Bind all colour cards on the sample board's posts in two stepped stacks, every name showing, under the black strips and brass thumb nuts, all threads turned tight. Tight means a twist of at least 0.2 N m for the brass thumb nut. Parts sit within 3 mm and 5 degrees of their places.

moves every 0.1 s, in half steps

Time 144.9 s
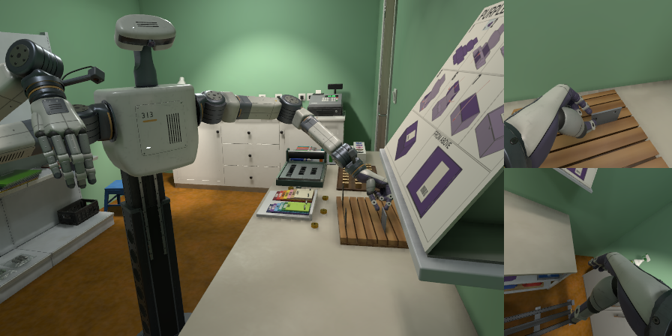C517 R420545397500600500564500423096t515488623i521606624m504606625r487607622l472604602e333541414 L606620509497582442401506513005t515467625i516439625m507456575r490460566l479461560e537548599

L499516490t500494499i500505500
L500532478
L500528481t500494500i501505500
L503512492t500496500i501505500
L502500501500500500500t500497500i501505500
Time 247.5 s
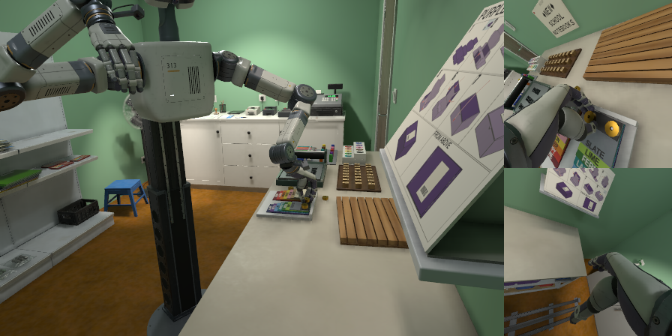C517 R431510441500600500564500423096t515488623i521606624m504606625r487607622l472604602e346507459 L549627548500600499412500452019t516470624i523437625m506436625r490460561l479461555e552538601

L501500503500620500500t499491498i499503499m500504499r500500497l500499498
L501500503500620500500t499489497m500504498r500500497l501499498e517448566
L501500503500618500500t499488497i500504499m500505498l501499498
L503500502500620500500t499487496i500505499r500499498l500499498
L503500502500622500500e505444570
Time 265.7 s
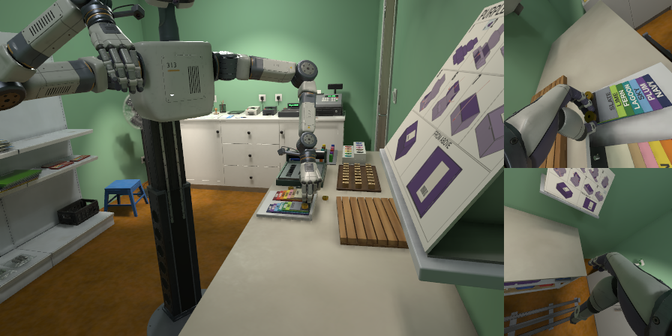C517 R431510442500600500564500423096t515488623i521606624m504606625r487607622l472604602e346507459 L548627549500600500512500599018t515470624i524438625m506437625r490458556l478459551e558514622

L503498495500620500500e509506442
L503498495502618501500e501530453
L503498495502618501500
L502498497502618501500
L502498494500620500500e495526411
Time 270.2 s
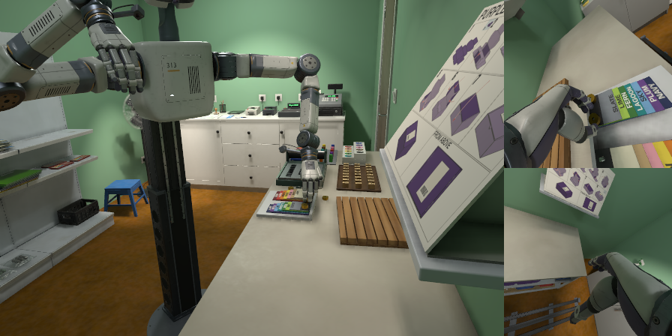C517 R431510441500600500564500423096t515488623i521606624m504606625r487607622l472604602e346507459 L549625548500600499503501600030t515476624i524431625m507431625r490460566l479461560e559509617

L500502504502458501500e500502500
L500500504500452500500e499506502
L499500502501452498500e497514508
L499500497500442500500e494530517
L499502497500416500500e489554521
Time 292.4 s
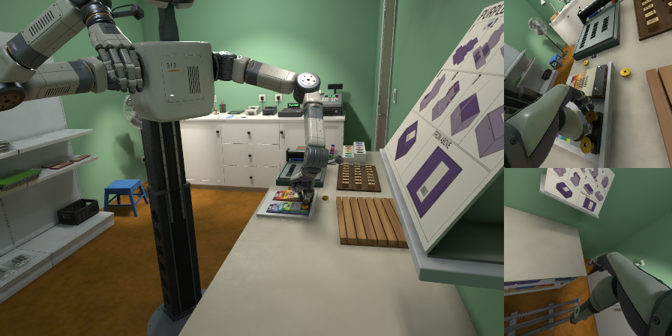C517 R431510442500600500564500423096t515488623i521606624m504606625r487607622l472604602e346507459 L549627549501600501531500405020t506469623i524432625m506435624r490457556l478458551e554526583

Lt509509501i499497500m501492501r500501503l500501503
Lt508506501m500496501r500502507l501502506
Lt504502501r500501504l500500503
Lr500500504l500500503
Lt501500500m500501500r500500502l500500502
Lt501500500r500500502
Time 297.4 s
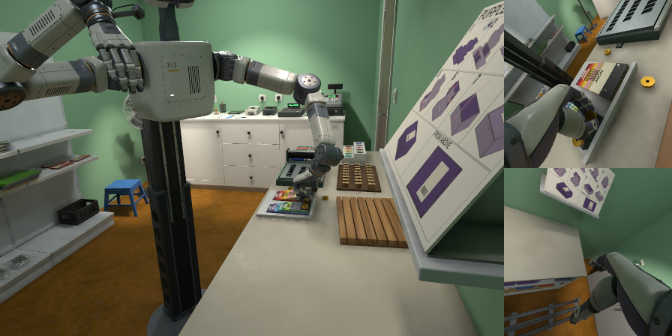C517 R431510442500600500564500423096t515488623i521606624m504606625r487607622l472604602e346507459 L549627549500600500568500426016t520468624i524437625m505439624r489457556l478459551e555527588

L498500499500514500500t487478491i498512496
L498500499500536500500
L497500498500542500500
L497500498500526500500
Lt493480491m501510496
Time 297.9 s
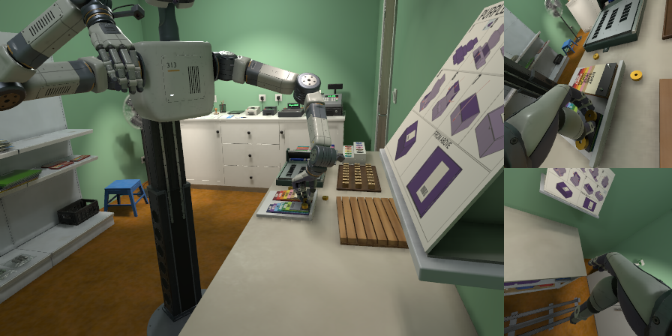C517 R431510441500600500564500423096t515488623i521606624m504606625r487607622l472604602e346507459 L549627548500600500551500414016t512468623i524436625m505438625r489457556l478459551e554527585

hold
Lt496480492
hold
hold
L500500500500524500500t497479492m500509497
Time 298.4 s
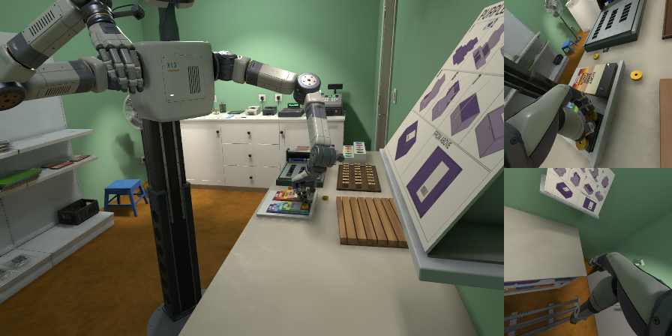C517 R431510442500600500564500423096t515488623i521606624m504606625r487607622l472604602e346507459 L549628548500600500550500414016t512468623i524437625m506438624r489457556l478459551e554527585

L499500502500544500500
L500500500500538500500
L504498500t505483494i497514495
Lt507484495m501505497
hold
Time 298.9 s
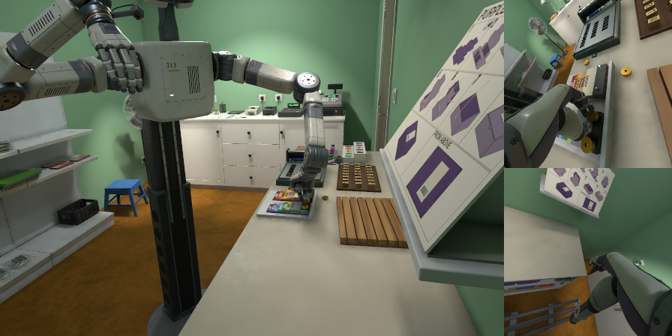C517 R431510442500600500564500423096t515488623i521606624m504606625r487607622l472604602e346507459 L548628549500600500531500405011t506465622i524437625m506442624r489457556l478459551e554526583

Lt508483494
hold
Lt509483495m500504498
Lt504492498i499507498m500502499
Lt499500500i500501500m500501500
Lt499502500i500498500m500498500
Lt500504500i500496500m500496500
Lt503508501i499493500m500490500r500501502l500501501
Lt506508501i499493500m500489500r500502506l501503503
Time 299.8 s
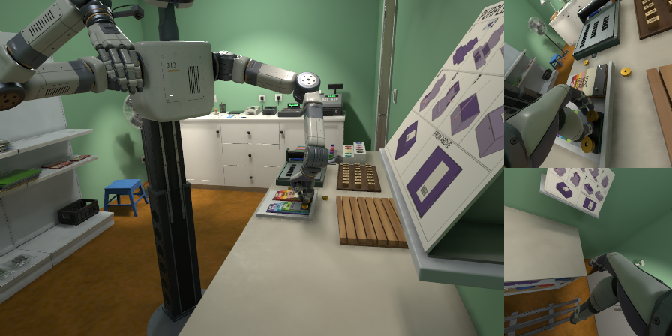C517 R431510442500600500564500423096t515488623i521606624m504606625r487607622l472604602e346507459 L548627549500600500531500405021t507470623i524432625m506436624r490458556l478459551e554526583

Lt506506501i500498500m500490500r500501504l501502505
Lt505503501m500497501r500501503
Lr500501505
Lm500502501l500500502
Lr500500504
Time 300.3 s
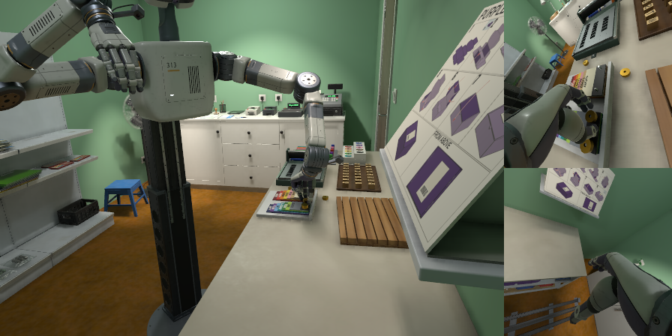C517 R431510442500600500564500423096t515488623i521606624m504606625r487607622l472604602e346507459 L549627549500600500531500405032t514476624i524430625m506429625r490460564l478461556e554526583

Lt501500500l500500502
hold
Ll501500502
L498492499
L498478496
L496470483500478500500
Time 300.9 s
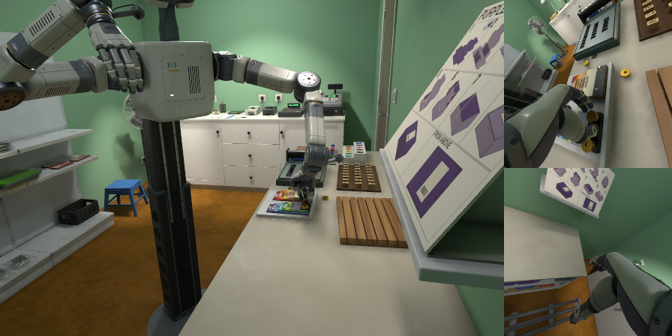C517 R431510442500600500564500423096t515488623i521606624m504606625r487607622l472604602e346507459 L548625548500600500531500405032t515476624i524430625m506429626r490460566l479461559e554525583

L491476466500436500500
L488488452500404500500
L487500446500392500500
L490512456500390500500e499518523
L493522474500392500500e504516543
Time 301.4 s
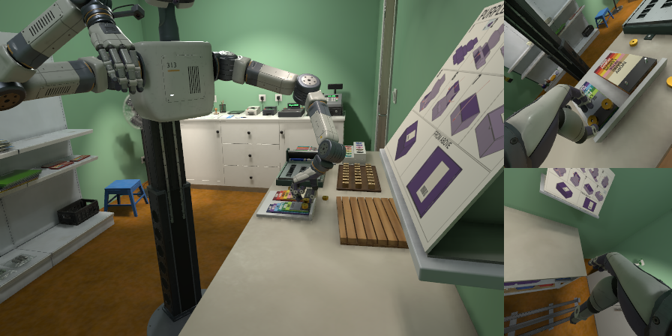C517 R431510441500600500564500423096t515488623i521606624m504606625r487607622l472604602e346507459 L546623537500600501588500453032t515476624i524430625m506429626r490460566l479461559e554528586

L498524489500412500500e505512548
L498520499499452502500
L500512500497486501500
hold
L501502498
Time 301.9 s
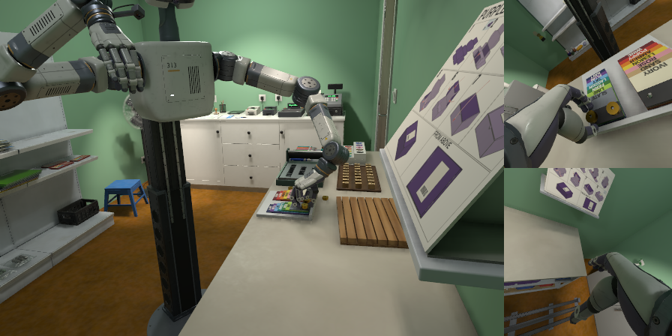C517 R431510442500600500564500423096t515488623i521606624m504606625r487607622l472604602e346507459 L545627536500600500600500491032t515476624i524430625m506429626r490460566l479461559e554530592

hold
hold
hold
hold
Lt500490500i500510500m500506500
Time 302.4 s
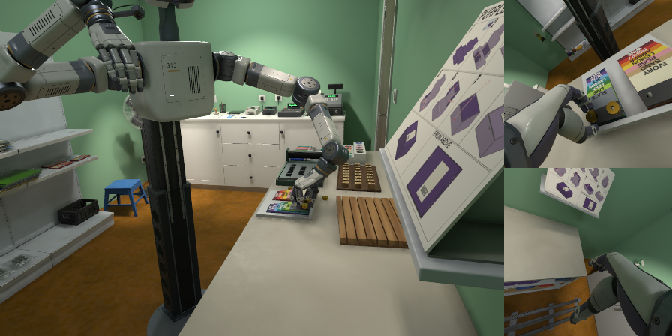C517 R431510442500600500564500423096t515488623i521606624m504606625r487607622l472604602e346507459 L545627536500600500600500491032t515476624i524430625m506429626r490460566l479461559e554530592

hold
Lt500496500i500505500m500506500
Lt500501500m500506500
Lt501494499i499505499m500502499
Lt502483495i498510497m500506497r500500498l500500498
Lt502480494i498511497m500507496r500500497
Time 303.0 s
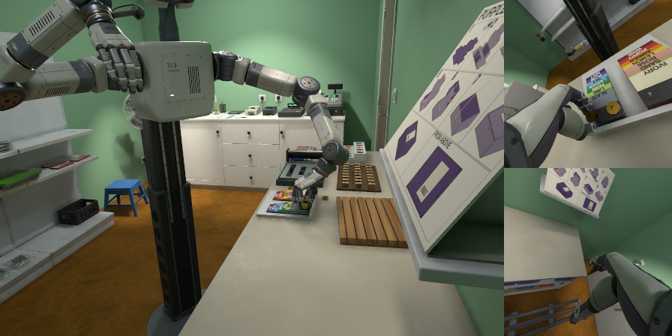C517 R431510442500600500564500423096t515488623i521606624m504606625r487607622l472604602e346507459 L545627536500600500600500491019t515471625i524437626m506437625r490460566l479461559e554530592

Ll501500497
Lt502481494i498511497m499508497r500500497
Lr500500497l501499498
L498500499500520500500l501500498
L498502499500558500500m500507497r500500497l500500498
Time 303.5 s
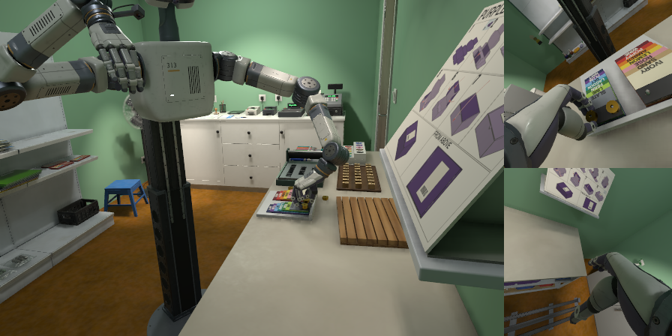C517 R431510442500600500564500423096t515488623i521606624m504606625r487607622l472604602e346507459 L545627536500600500598500482017t515470624i524437626m506438625r490460561l479461555e554530591

L498502499500566500500
L500502500501540498500t501480493i498512496r500499497l500500498
Lt500478492i498514495l500499498
L501502503500502500500t499477492i498516495m500506498r500499498
Lr500499498l500499499
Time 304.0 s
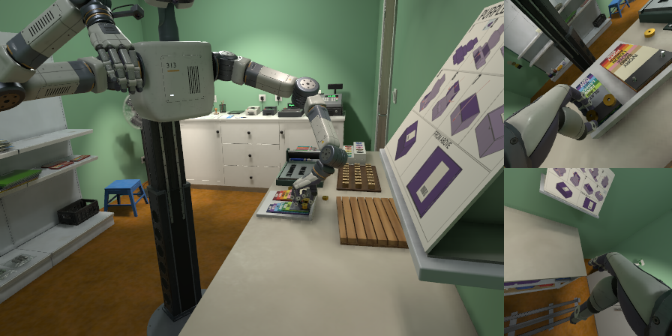C517 R431510442500600500564500423096t515488623i521606624m504606625r487607622l472604602e346507459 L545627536500600500591500457016t516469624i524437626m506439624r490459557l478460552e553531584

Lt499477491l500499499
Lt499477492i498515495m500506497r500499499
L502502501500506500500t499479492i498514495r500498499l500499499
L501502503500534500500t499480493m500505498
L501502503500562500500t499481493i498513495
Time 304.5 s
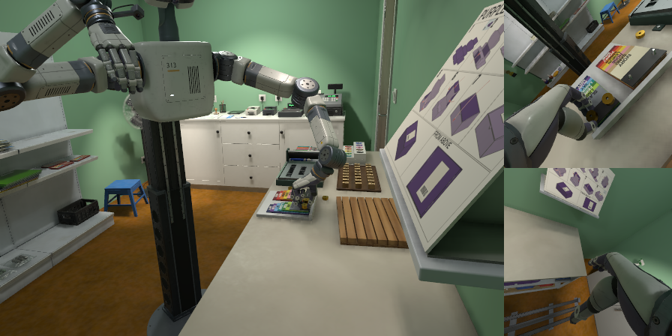C517 R431510442500600500564500423096t515488623i521606624m504606625r487607622l472604602e346507459 L545627536500600500583500444016t515469624i524437626m506439624r490457556l478458551e552531582

L502500501500550500500i498513496
L502500501501522498500t500480493
Lt500479493i498514495
hold
hold
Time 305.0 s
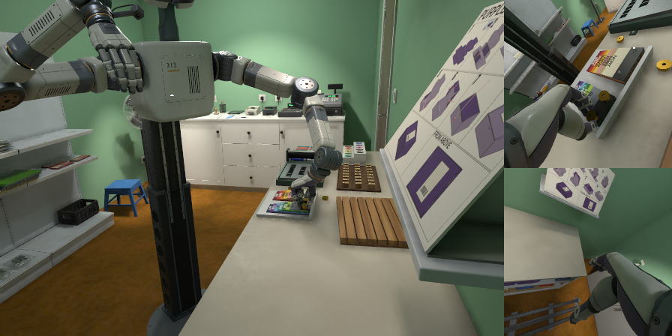C517 R431510442500600500564500423096t515488623i521606624m504606625r487607622l472604602e346507459 L545627536500600500573500432016t515469624i524437626m506440624r490457556l478458551e551530578

hold
L503500502500500500500
L503500502500512500500
L503502502500534500500
L503500502500540500500
L503500502500524500500
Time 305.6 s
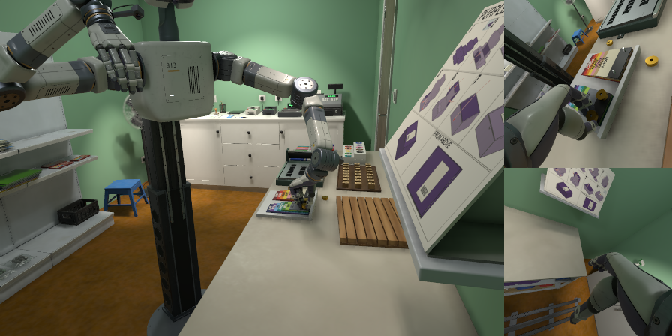C517 R431510442500600500564500423096t515488623i521606624m504606625r487607622l472604602e346507459 L545627536500600500560500420016t516469624i525436626m506440624r490457556l478458551e550530576

L503500502500508500500
Lt498479492i497515495
hold
hold
hold
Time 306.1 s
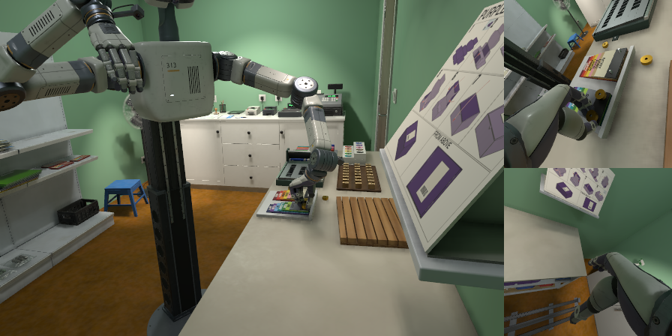C517 R431510442500600500564500423096t515488623i521606624m504606625r487607622l472604602e346507459 L545627536500600500557500418016t516469624i524436626m506440624r490457556l478458551e550530575

L503500502500524500500t498478492i498516495
L503500502500544500500
L503500502500536500500
Lt497478492
hold
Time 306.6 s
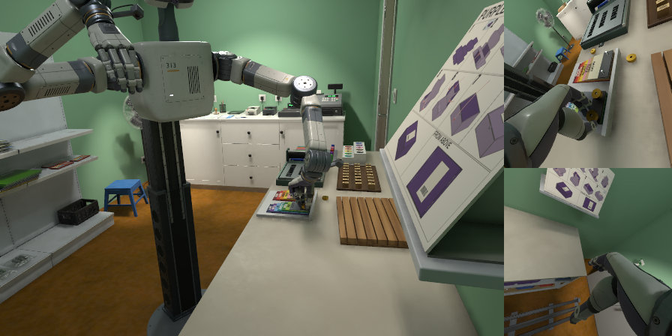C517 R431510441500600500564500423096t515488623i521606624m504606625r487607622l472604602e346507459 L545627536500600500539500408016t516469624i524436626m506440624r490457556l478458551e550529573

hold
L503500502499524497500t497479493m500503499
L503500502499544497500
L504500500500536500500
L504502500500516500500t497480493i498516495m501502499
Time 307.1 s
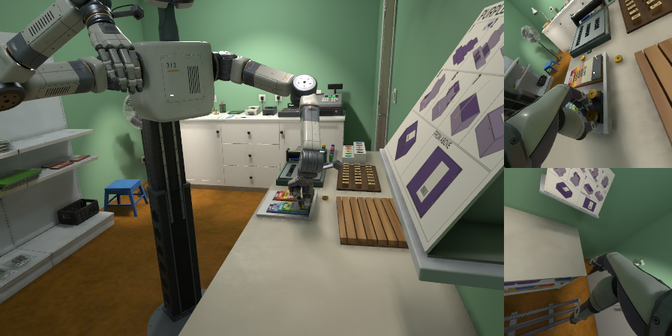C517 R431510442500600500564500423096t515488623i521606624m504606625r487607622l472604602e346507459 L545627536500600500520500402015t516468624i525436626m505440625r490457556l478458551e549528571

Lt496481493i497515495
Lt496483494
Li497514495
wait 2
L502500501500524500500
L502500501500542500500t496481493e499484487
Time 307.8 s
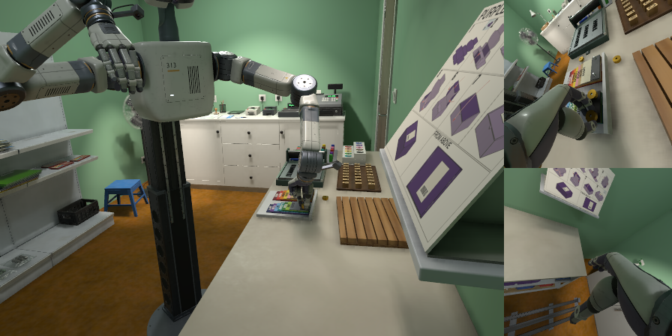C517 R431510442500600500564500423096t515488623i521606624m504606625r487607622l472604602e346507459 L545627536500600500514500401016t516469624i524437626m506439625r490457556l478458551e549528571

L502500501500536500500
hold
Lt494480493i498515495
hold
hold
Lt496490497i498507498m500502500
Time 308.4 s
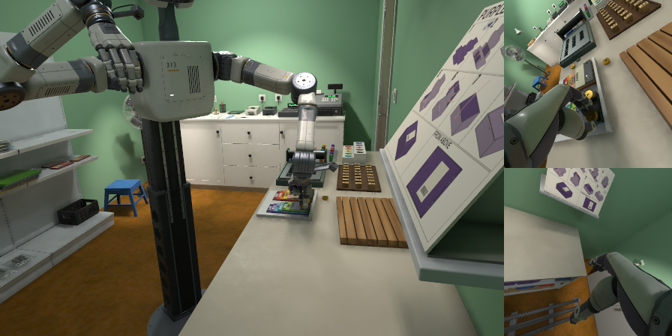C517 R431510442500600500564500423096t515488623i521606624m504606625r487607622l472604602e346507459 L545627536500600500498500400016t517469624i525437626m506439625r490457556l478458551e549526569

Lt501500500i499500500m500501500
Lt500502500i499497500m500498500
Lt499504500i500496500m500495500
Lt498506500i500494500m501492500r500501502l500501501
Lt497506500i500496500m501492500r500504503l501503503
Lt498503500m501495501r500501505l500501504
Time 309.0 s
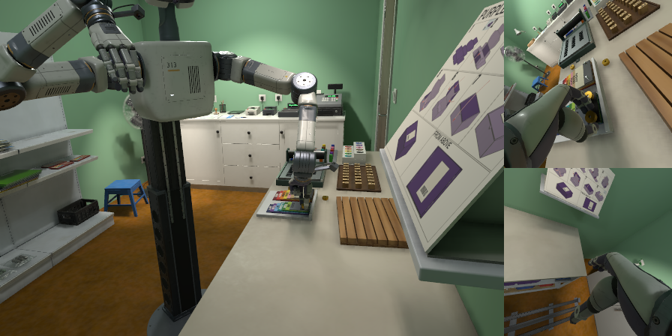C517 R431510442500600500564500423096t515488623i521606624m504606625r487607622l472604602e346507459 L545627536500600500498500400030t516476625i524430626m506432625r490459557l478460552e549526570

L498500499t499500500m500499501r500501504l501501503
L498498499500478500500m500501500r499499505l501500506
L500496500500438500500i500501500r500501505
L502494501500406500500
L503494499500394500500r500500502
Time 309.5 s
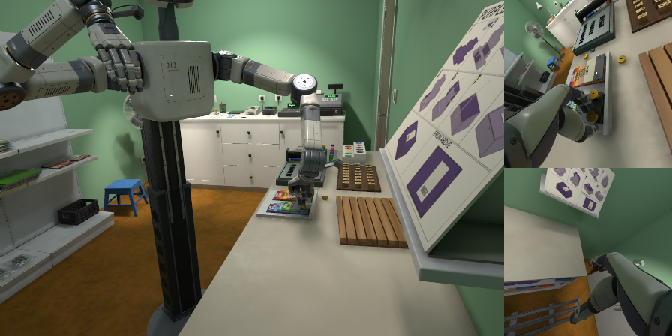C517 R431510442500600500564500423096t515488623i521606624m504606625r487607622l472604602e346507459 L545627536501600500535500406030t515476625i524431626m506431625r490460565l479461559e550528573

L502496501500394500500r500500501
L500502500498394499500
L500506500497394501500
L500508500499394502500
L502506501499416502500e515498562
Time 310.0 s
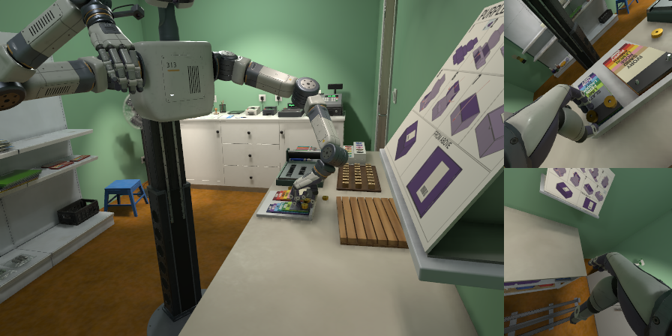C517 R431510442500600500564500423096t515488623i521606624m504606625r487607622l472604602e346507459 L545627536500600501596500473030t515476625i524431626m506431625r490460566l479461559e553531587

L502504501500456500500
L500500500498488499500
hold
hold
L498500499t500494500i500507500m500505500
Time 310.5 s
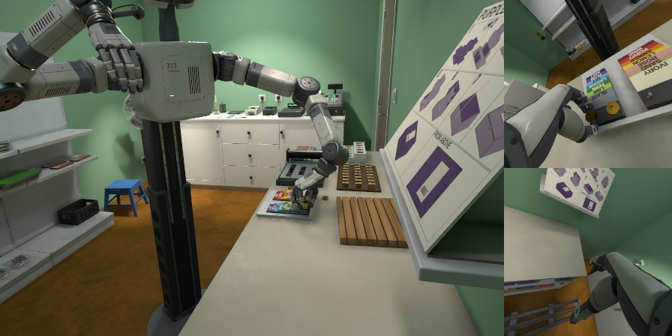C517 R431510441500600500564500423096t515488623i521606624m504606625r487607622l472604602e346507458 L545627536500600500600500492030t515476625i524431626m506431625r490460566l479461559e555530592

L500500500
Li499507499m500505500
Lt499500500i499503499m500505500
Lt500494498i499505498m500502499
Lt501484495i499509497m500505497r500500498l500500498
Lt503475491i498513496m499509495r500500497
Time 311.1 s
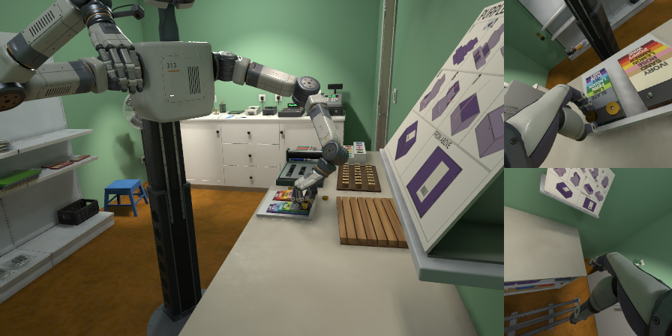C517 R431510442500600500564500423096t515488623i521606624m504606625r487607622l472604602e346507458 L545627536500600500600500492019t515471624i524437625m506437625r490460565l479461559e555530592

Lt503474491i498514496m499510496l500500497
Lt502479493i498513496m500509497r500500497
Lt501484495i498511497m500507498r500500497l501499498
L498500499500506500500l501499498
L498500499500538500500r500500497l501499498
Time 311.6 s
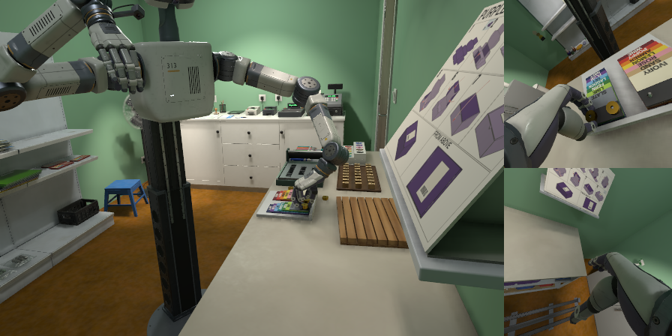C517 R431510442500600500564500423096t515488623i521606624m504606625r487607622l472604602e346507458 L545627536500600500600500491018t515470624i524438626m506437625r490460561l479460555e554530591

L498500499500568500500l500500498
L500500500502556501500t501481494i498511496m500506497r500499497l500500498
L502500501503524499500t500479493i498513495m500505497l500500498
Lt500477492i498515495m500505497
Lt499477491i498516494m500506497r499499499l500499499
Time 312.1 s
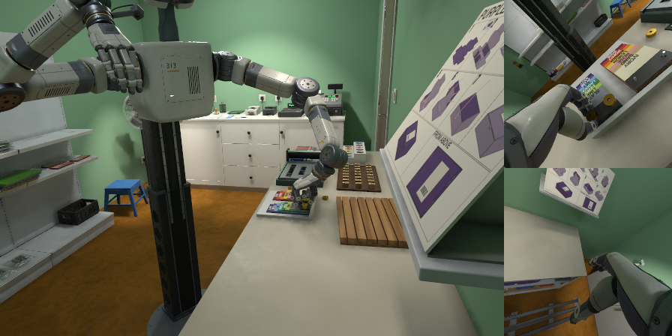C517 R431510441500600500564500423096t515488623i521606624m504606625r487607622l472604602e346507458 L545627535500600501591500459016t517469624i524436626m506440624r490459557l479459552e553531584

Lr499499499l500499499
hold
hold
L501500503500536500500r500498499
L501500503500564500500
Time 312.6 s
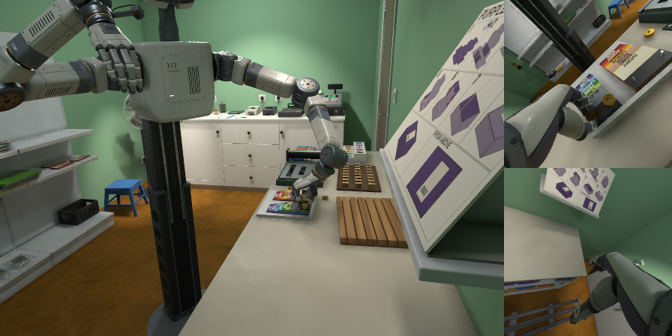C517 R431510441500600500564500423096t515488623i521606624m504606625r487607622l472604602e346507458 L545628535500600500587500451016t517469624i524436626m506440624r490458556l478458551e552531582

L501498503500554500500
Lt497478492i497518494m500504498
hold
Lt495479492
hold
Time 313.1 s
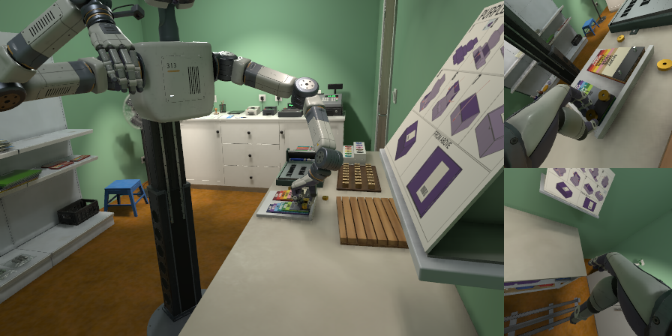C517 R431510441500600500564500423096t515488623i521606624m504606625r487607622l472604602e346507458 L545628535500600500574500432015t519468624i525436626m505441623r490457556l478458551e551531578

hold
Lt494479492
L501498503500514500500
L501498503500536500500
L501498503500540500500t493479492
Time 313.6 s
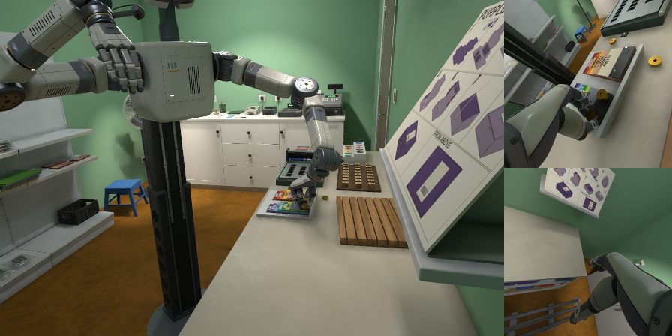C517 R431510441500600500564500423096t515488623i521606624m504606625r487607622l472604602e346507458 L545628535500600500563500422014t519468624i525436626m505441623r490457556l478458551e551530577

L502498504500524500500
L502498504
Lt492479492
hold
hold
Lt491479492m502504499
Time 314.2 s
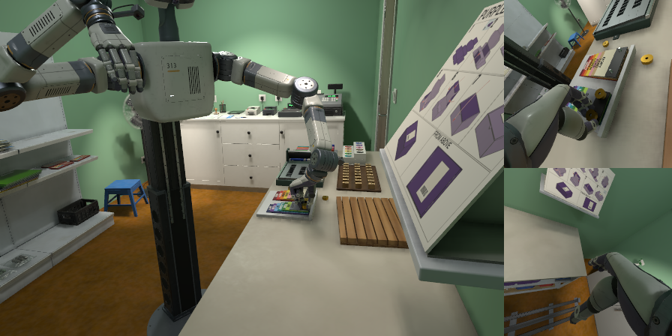C517 R431510441500600500564500423096t515488623i521606624m504606625r487607622l472604602e346507458 L545628535500600500558500419015t519468624i525436626m505441623r490457556l478458551e550530575

L502498504501506498500
L502498504501524498500
L502500504500542500500t490479492m501503499
L502500504500534500500
L504500505500516500500t489480492i497517494m501502499
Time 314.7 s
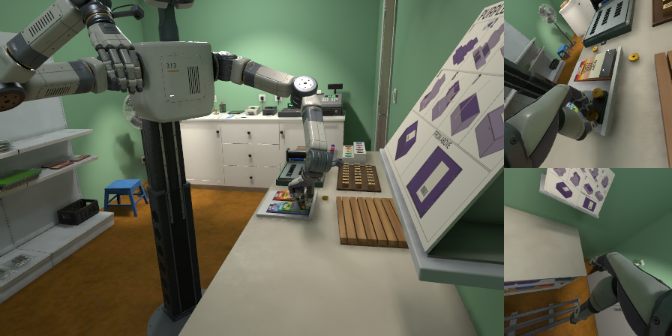C517 R431510441500600500564500423096t515488623i521606624m504606625r487607622l472604602e346507458 L544628536500600500541500409012t510466623i525436626m506442624r490457556l478458551e550529573

Lt499482494i496519494m501502499
Lt511486496i497515496m500504498
Lt513493499i497512497
Lt512495500i498510497m500501500
L506500499t511498501i498509498m500498501
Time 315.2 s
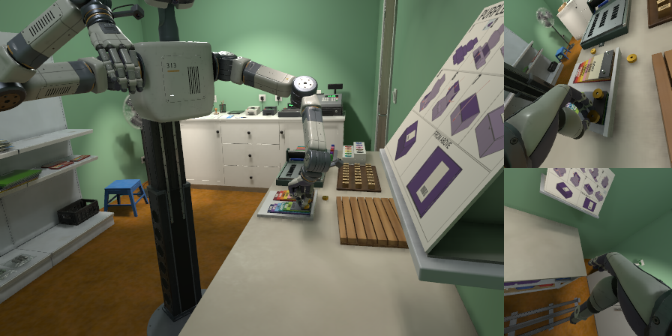C517 R431510442500600500564500423096t515488623i521606624m504606625r487607622l472604602e346507458 L545627536500600500540500408003t505460621i525438626m506445623r490457556l478458551e550529573

Lt510501501i498507498m500497501
Lt510502502m500496501r500501501
Lt509503502i498506498r500501502l500501501
Lt509503502m500498501r500501503l500501503
Lt509503502i499504499m500498501r500501503
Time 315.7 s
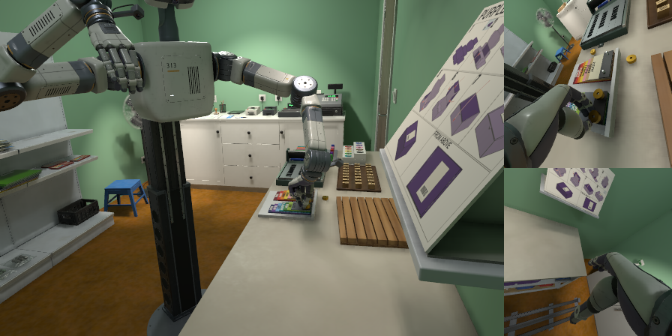C517 R431510442500600500564500423096t515488623i521606624m504606625r487607622l472604602e346507458 L545627536500600500539500408009t507463623i524438626m506440624r490458558l478459552e550529573

Lt508503502r500501503l501501503
Lr500501503l501501503
Lt506502501r500501503
Lr500501503l500500502
Lm500499500
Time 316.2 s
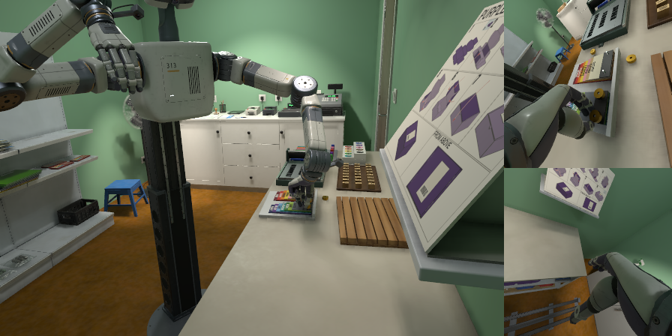C517 R431510442500600500564500423096t515488623i521606624m504606625r487607622l472604602e346507458 L545627536500600500539500408013t511467624i524438626m506439625r490460563l479460557e550529573

Ll500500501
Lr500500501
Ll501500501
Lm500501500
Lt504499500
Lt503501500i500502499m500499500
Lt503505500i500496499m500494500r500500501l500500501
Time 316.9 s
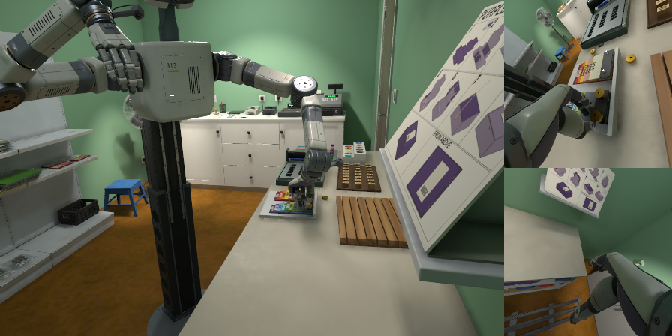C517 R431510442500600500564500423096t515488623i521606624m504606625r487607622l472604602e346507458 L545627536500600500539500408014t512468624i524439626m506438625r490460564l479460558e550529573

Lt503510500i500491499m500491500r500500502
L501500498t502510500i500490499m500492500
Lt501507500i500493500m500495500
Lt500503500
hold
hold
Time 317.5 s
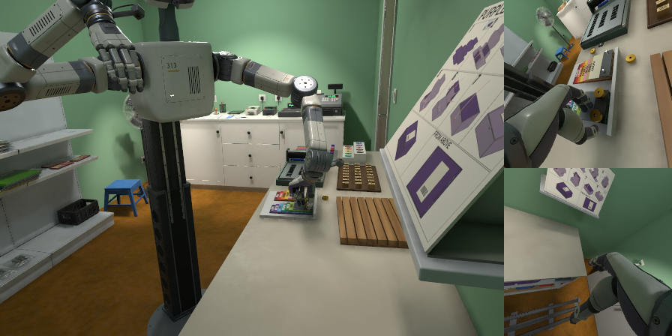C517 R431510442500600500564500423096t515488623i521606624m504606625r487607622l472604602e346507458 L545627536500600500540500408034t515478624i524429625m506429625r490460566l479460559e550529573

Lt500499500
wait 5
L504500500
L509500501
L513500501
L514500500
hold
